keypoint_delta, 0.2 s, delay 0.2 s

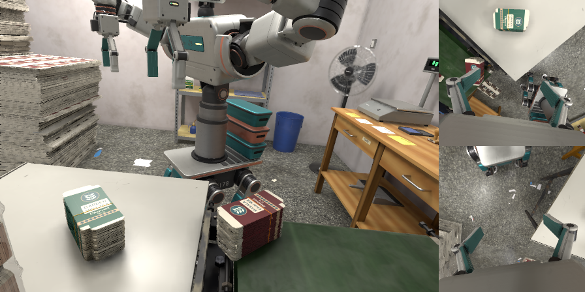R -396 127 965, 0 100 0, 53 0 -85, 144. L -114 91 558, 0 100 0, -53 0 85, 144. Camera 413, 3 38 92, 100 -9 0

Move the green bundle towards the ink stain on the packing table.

L487508496515502504498496494
